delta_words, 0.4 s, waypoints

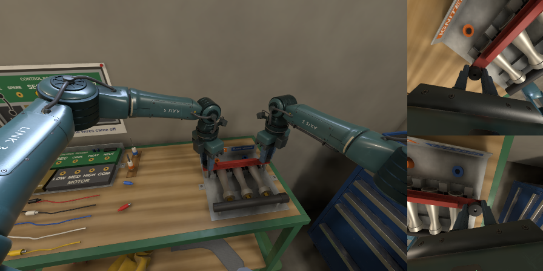R 231 426 454, -1 100 0, 86 1 51, 28. L 12 425 420, 1 100 -1, 59 -1 -81, 28. Base. Head 12 36. Camera 495, 0 58 81, 100 0 0

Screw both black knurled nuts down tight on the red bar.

R right 2 near 4 tipnear 1 cw 57 close 8 L left 4 down 1 near 3 cw 57 tipleft 1 close 8 B500500500 E499500
